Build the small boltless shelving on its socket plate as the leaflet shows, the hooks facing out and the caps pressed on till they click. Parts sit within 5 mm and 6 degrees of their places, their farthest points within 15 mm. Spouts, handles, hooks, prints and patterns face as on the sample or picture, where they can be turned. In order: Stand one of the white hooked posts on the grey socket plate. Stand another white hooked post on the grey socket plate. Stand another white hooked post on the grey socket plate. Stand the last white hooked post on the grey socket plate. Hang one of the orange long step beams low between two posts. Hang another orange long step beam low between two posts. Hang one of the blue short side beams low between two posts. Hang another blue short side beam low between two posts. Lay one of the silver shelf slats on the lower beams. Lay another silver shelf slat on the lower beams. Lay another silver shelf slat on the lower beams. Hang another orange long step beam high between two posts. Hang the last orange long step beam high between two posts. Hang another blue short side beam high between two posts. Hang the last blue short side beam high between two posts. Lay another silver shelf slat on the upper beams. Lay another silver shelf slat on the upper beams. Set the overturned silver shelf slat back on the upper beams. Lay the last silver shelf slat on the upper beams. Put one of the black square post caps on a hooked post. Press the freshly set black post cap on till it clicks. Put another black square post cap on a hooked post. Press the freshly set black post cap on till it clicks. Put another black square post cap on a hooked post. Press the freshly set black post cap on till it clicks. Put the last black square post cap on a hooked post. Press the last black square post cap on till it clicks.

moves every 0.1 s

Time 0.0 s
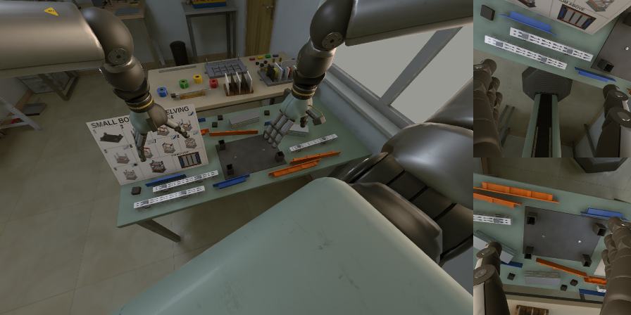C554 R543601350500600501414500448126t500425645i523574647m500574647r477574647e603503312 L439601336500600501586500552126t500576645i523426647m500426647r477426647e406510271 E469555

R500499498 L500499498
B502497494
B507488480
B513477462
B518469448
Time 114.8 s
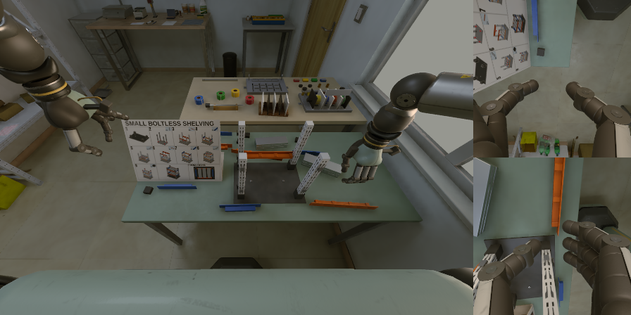C551 R602628329500600491504491401026t500477645i523521647m500521647r477521647e631526275 L406581327500600500495500400034t500527645i523398629m500475646r477399631e371504262 E500552

R527553481501506500500e519542484
R526550482501506500500e515540484
R523546483501505500500e512536484
R519538485501504500500e508528487
R514527489500503500500e504517493
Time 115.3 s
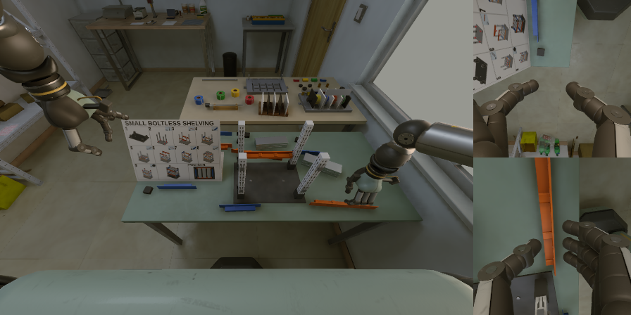C551 R615652320499600491494491401026t500477645i523521647m500521647r477521647e639547266 L406580327500600500495500400034t500527645i523398629m500475646r477399631e371504262 E500552

R508517494500502499500
R502511497
R499510499
R499511499
R500508499
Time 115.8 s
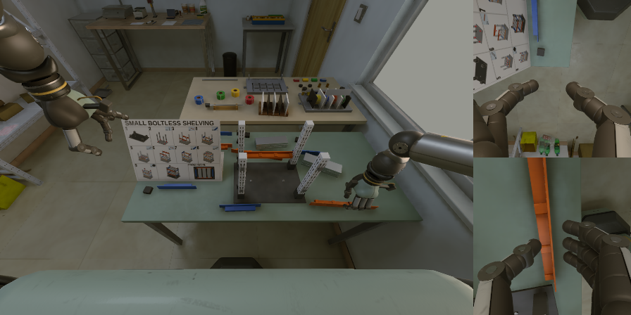C551 R616660319500600491493491401026t500477645i523521647m500521647r477521647e639550266 L406580327500600500495500400034t500527645i523398629m500475646r477399631e371504262 E500552

Re501505499
hold
hold
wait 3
R499499500
R498499500
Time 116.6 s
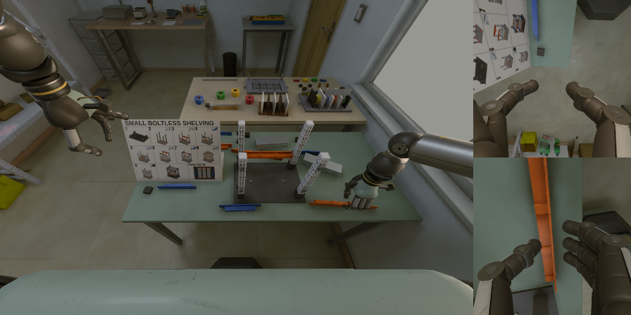C551 R616660319500600491493491401026t500477645i523521647m500521647r477521647e639550267 L406580327500600500495500400034t500527645i523398629m500475646r477399631e371504262 E500552

R498499500
hold
hold
hold
R501503499501500500500t500504500i500497500m500496500r500496500
R502507498t500505500i500495500m500495500r500495500
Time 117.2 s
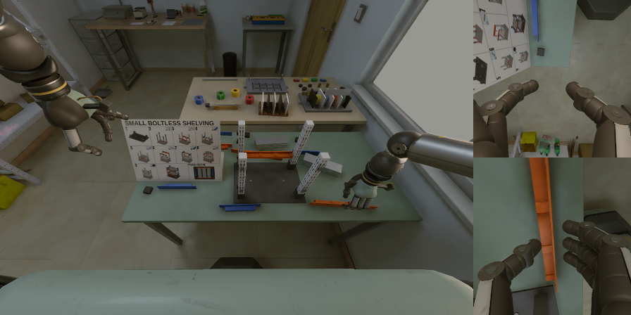C551 R616660320500600492493492401025t500478645i523521647m500520647r477521647e639551267 L406580327500600500495500400034t500527645i523398629m500475646r477399631e371504262 E500552

R501511497t500505500m500495500r500495500e500508500 Le501499502
R500512498t500505500i500495500m500495500r500494500e499511502
R500511499t500505500i500495500m500495500r500494500
R499508499t500505500i500495500m500495500r500494500
R500504498t500505500i500495500m500495500r500494500
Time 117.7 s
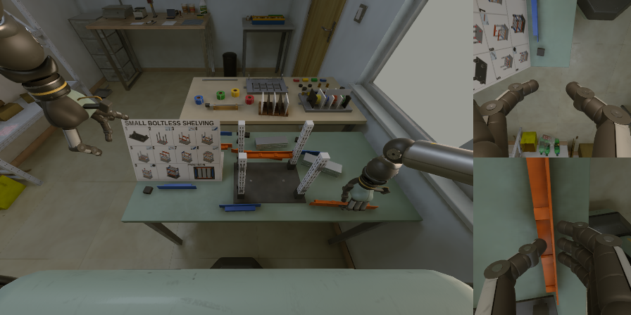C551 R616666319500600492493492401010t500485645i523514647m500513647r477512647e638554267 L406580327500600500495500400034t500527645i523398629m500475646r477399631e371504262 E500552

R500502498t500505500i500495500m500495500r500494500
Rt500505500i500495500m500495500r500494500
Rt500505500i500495500m500495500r500495500
Rt500505500i500495500m500495500r500499499
Rt500506497i500497498m500496498r500495497
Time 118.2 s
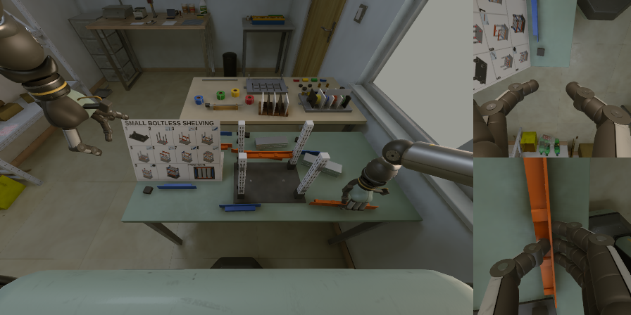C551 R616667319500600492493492401000t500490646i523508647m500507647r477507647e638554267 L406580327500600500495500400034t500527645i523398629m500475646r477399631e371504262 E500552

Rt500519489i500491495m500490495r500488494
Rt500530479i500484491m500484491r500482491
Rt500533477i500482491m500482490r500481490
Rm500481490r500481490
R500495500t500531478
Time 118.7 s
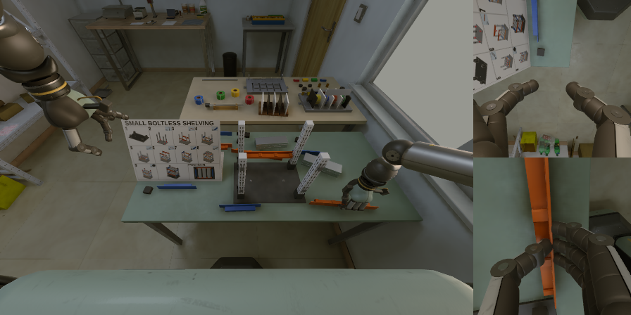C551 R616667319500600492493492401000t500492644i523507646m500506646r477506646e638554267 L406580327500600500495500400034t500527645i523398629m500475646r477399631e371504262 E500552

R500491500
R499482499
R499475498
R499476499
R500483499
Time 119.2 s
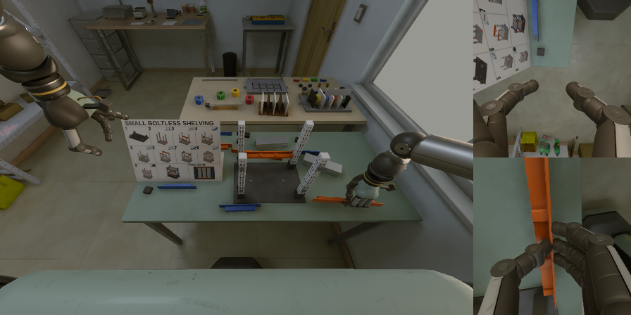C551 R616658319500600492493492401000t500492644i523507646m500506646r477506646e640552264 L406580327500600500495500400034t500527645i523398629m500475646r477399631e371504262 E500552

R500490500
hold
R499498500
hold
hold
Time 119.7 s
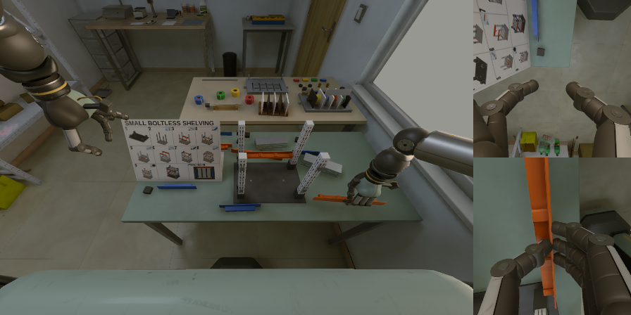C551 R616656319500600492493492401000t500492644i523507646m500506646r477506646e640552263 L406580327500600500495500400034t500527645i523398629m500475646r477399631e371504262 E500552

hold
R494497496
R486494494
R473489489500498500500
R462486485499497500500
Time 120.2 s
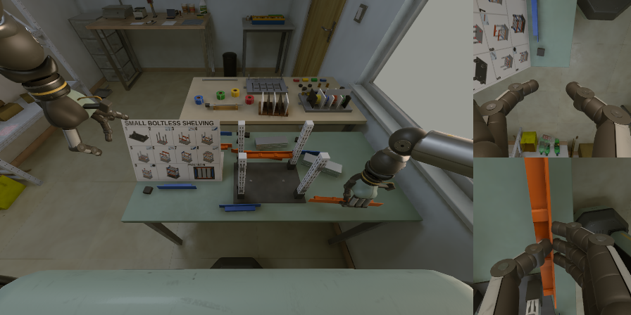C551 R608653316500600492495492400000t500492644i523507646m500506646r477506646e640552263 L406580327500600500495500400034t500527645i523398629m500475646r477399631e371504262 E500552

R451482481499497500500
R445480480499497500500e493492518
R446481480498497501500e491491523
R449483482498497501500e487490528
R452485487498497500500e482486535
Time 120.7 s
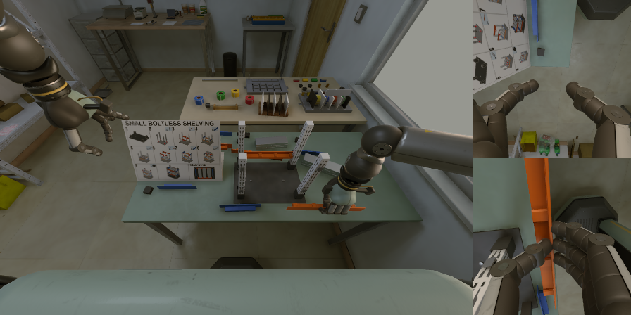C551 R580644306500599490501490401000t500492644i523507646m500506646r477506646e636548273 L406581327500600500495500400034t500527645i523398629m500475646r477399631e372504262 E500552

R454485493e478483538
R453486498499499500500e470480542
R453487503499499501500e466478541
R454489509499498501500e461483540
R454489515e461489537
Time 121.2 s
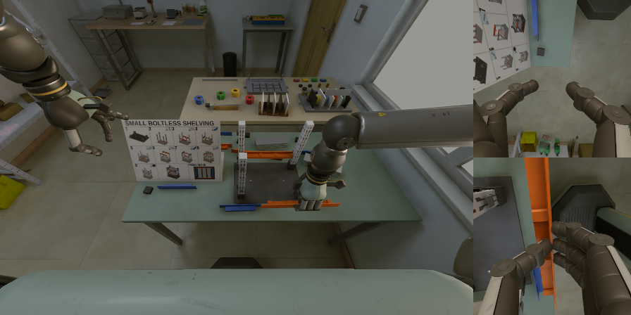C551 R554638308501599488504488401000t500492644i523507646m500506646r477506646e620538295 L406581327500600500495500400034t500527645i523398629m500475646r477399631e372504262 E500552

R454490517500498500500e459492535
R456491517e460491530
R467494516500499501500e467490520
R480496516500499501500e475489512
R492499514e486492506
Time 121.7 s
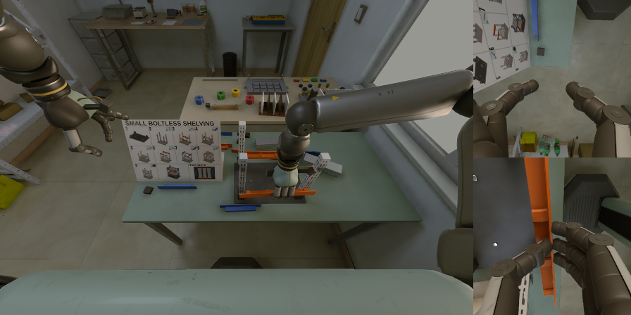C551 R536635317501599487506487401000t500492644i523507646m500506646r477506646e601532309 L406581327500600500495500400034t500527645i523398629m500475646r477399631e372504262 E500552

R498501512
R501501508
hold
R501499500
hold
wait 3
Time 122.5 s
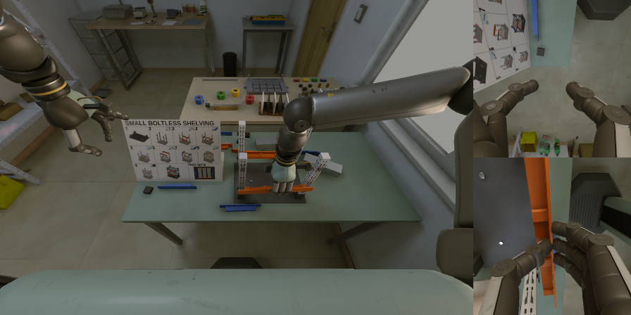C551 R535635321501599487506487401000t500492644i523507646m500506646r477506646e599532310 L406581327500600500495500400034t500527645i523398629m500475646r477399631e372504262 E500552

R502499499
Rt500531479i500482491m500480489r500481491
hold
hold
R501499500
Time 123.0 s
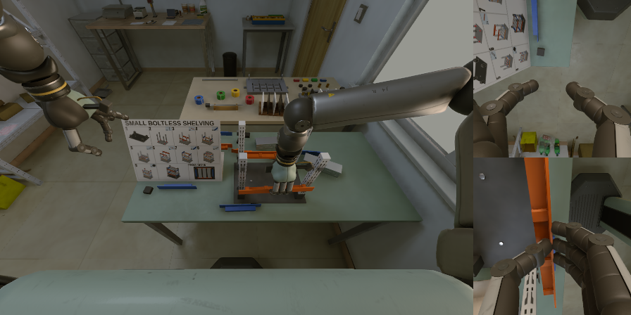C551 R536635321501599487506487401000t500492644i523507646m500506646r477505646e599532309 L406581327500600500495500400034t500527645i523398629m500475646r477399631e372504262 E500552

R500498501501499500500
R500498502501497500500
R501498503500497500500
R503499503500498500500
R505499502
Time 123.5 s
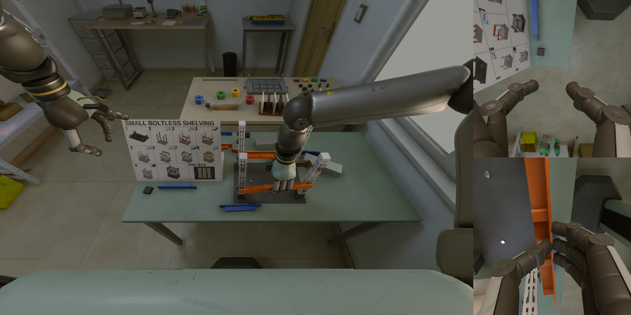C551 R536635322501599488510488401000t500492644i523507646m500506646r477505646e598531310 L406581327500600500495500400034t500527645i523398629m500475646r477399631e372504262 E500552

R505500501500501500500
R503500501500502500500
R502500503500504500500
R502500505500505500500
R501501506500504500500
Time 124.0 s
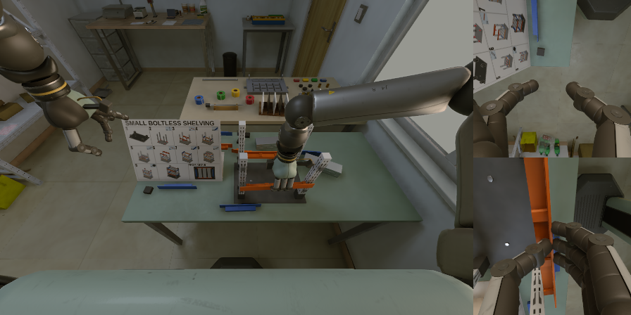C551 R537635324500599488505488401000t500492644i523507646m500506646r477506646e599532309 L406581327500600500495500400034t500527645i523398629m500475646r477399631e372504262 E500552

R501502507500503500500
R501504508
R501505507501502500500
R501504505
hold
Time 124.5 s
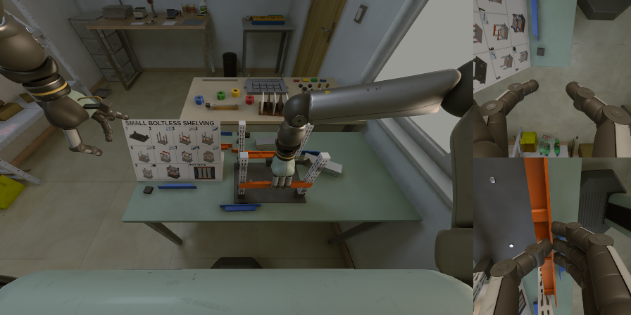C551 R537637327500599487502487401000t500492644i523507646m500506646r477506647e598533311 L406581327500600500495500400034t500527645i523398629m500475646r477399631e372504262 E500552

hold
hold
R501504504
R500507505
R500509504
R501510502
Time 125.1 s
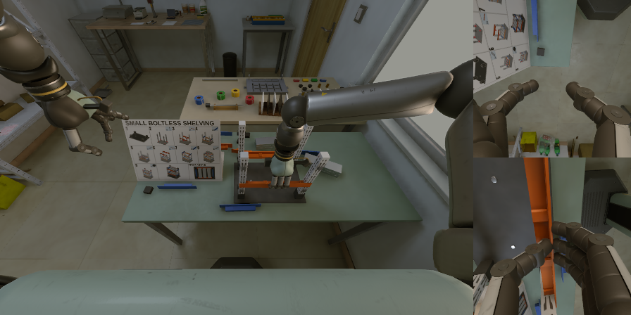C551 R536639328500599487502487401000t500492644i523507646m500506646r477506647e597534311 L406581327500600500495500400034t500527645i523398629m500475646r477399631e372504262 E500552

R501511501
R500512501
R500512501500500500500
R501512500
R500511499
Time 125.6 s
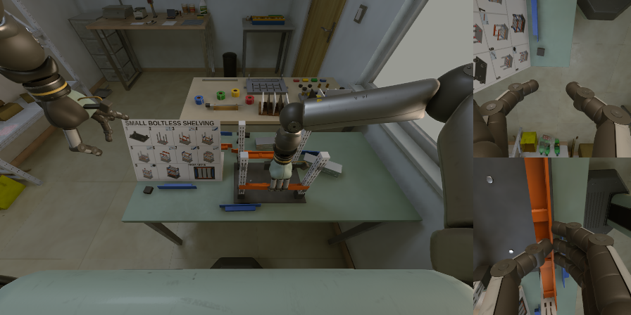C551 R536644328500599487502487401000t500492644i523507646m500506646r477506646e597538312 L406581327500600500495500400034t500527645i523398629m500475646r477399631e372504262 E500552

R499510498
R500508498
R500506498
R500507498e496501502
hold
